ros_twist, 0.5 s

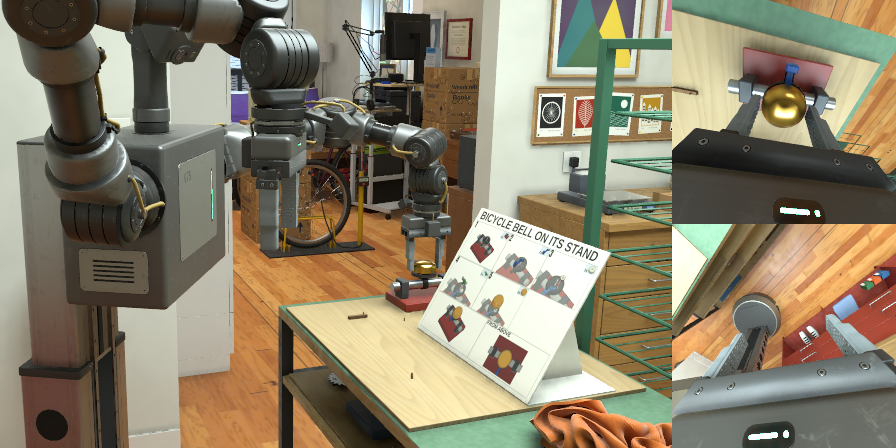R 367 -407 1253, 0 0 -100, 0 -100 0, 110. L 528 515 968, 0 0 -100, 88 47 0, 64. Base. Camera 570 -1373 1477, -13 97 -22, 99 14 2

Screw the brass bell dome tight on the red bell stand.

right_twist: {linear: {x: 0.000, y: 0.000, z: 0.000}, angular: {x: 0.00, y: 0.00, z: 0.00}}
right_gripper: {position: 0.110}
left_twist: {linear: {x: -0.001, y: -0.001, z: -0.001}, angular: {x: 0.00, y: -0.01, z: 1.99}}
left_gripper: {position: 0.064}
cmd_vel: {linear: {x: 0.000, y: 0.000}, angular: {z: 0.000}}
